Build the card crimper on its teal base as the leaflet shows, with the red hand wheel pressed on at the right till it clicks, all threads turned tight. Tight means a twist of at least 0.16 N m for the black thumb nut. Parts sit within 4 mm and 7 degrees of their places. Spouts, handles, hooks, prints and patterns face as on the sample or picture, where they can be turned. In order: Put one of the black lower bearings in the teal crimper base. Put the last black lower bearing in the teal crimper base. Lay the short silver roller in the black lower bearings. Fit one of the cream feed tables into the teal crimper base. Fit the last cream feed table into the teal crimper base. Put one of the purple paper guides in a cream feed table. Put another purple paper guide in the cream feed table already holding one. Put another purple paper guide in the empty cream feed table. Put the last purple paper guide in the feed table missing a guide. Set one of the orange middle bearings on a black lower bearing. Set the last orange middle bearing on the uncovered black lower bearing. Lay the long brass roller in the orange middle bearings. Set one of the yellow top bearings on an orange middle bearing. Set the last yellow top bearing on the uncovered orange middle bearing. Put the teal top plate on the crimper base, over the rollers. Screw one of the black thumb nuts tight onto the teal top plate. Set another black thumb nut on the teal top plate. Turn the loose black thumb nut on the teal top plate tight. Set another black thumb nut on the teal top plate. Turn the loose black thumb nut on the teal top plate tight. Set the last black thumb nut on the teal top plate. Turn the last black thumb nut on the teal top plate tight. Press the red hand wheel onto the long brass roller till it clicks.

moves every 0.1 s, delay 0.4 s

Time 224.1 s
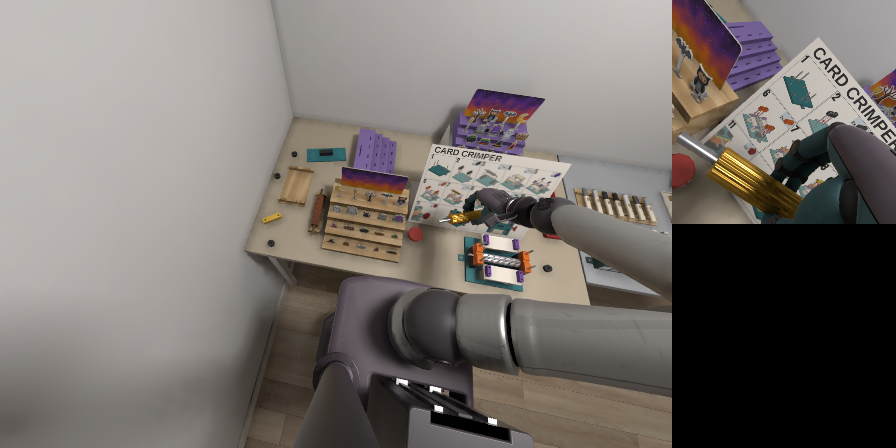C564 R600664334499600500484500599021t515527624i524563625m506563625r490542556l478542551e603551244

R561534469500517499500
R555537473500515500500
R545539477500512500500
R529536485499508500500
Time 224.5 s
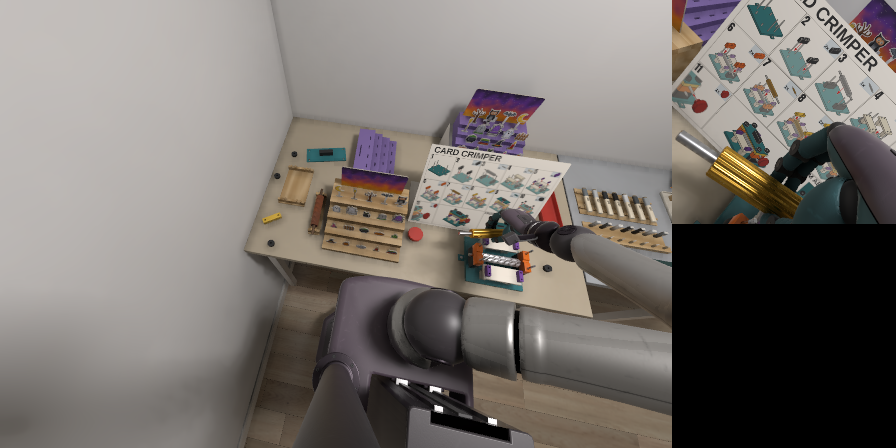C564 R620675325498600500501500600021t516527624i524563625m507563625r490543556l478542551e609560237

R515529492
R505517497
R500508499
hold
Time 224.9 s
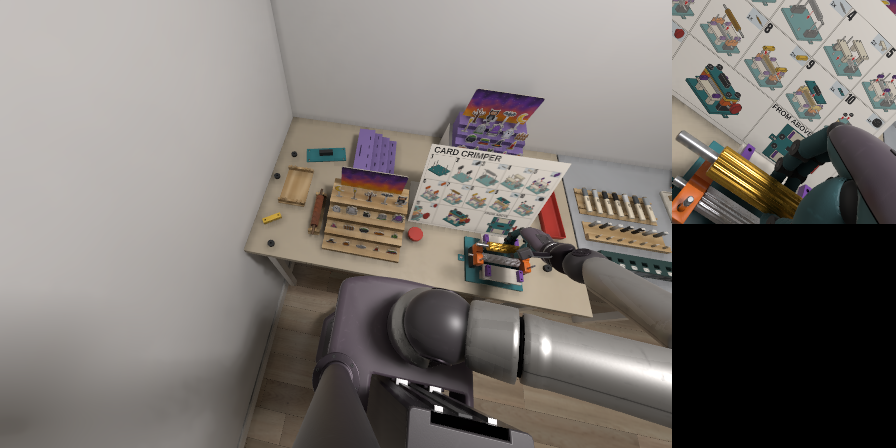C564 R637688317498600501517499599021t516527624i524563625m507563625r490543556l478542551e614571232

hold
hold
hold
hold
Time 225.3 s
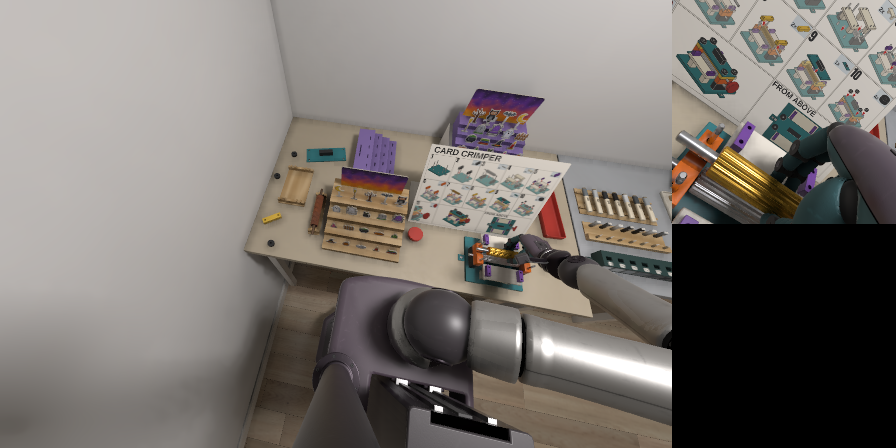C564 R639694315498600500519500598021t516527624i524563625m507563625r490543556l478542551e617577232

R498497500
hold
Rt501524492m499487494
R498498500
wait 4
R499499500500499499500
R500501500500499498500
